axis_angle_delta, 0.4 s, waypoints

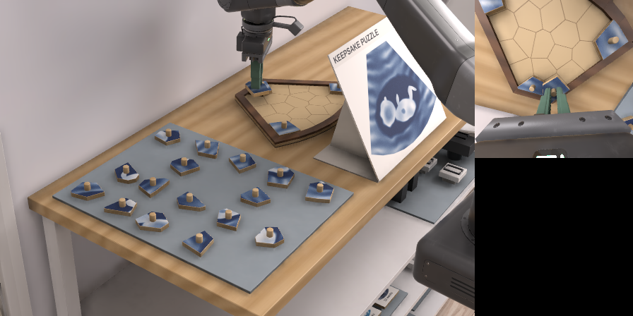R 749 -166 58, 0 0 -100, -46 89 0, 11. Base. Camera -273 1090 874, 55 -64 -53, -76 -66 1

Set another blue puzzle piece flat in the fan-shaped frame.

position: -0.1 0.1 -0.7; gripper: 0.0
base: 0.0 0.0 0.0
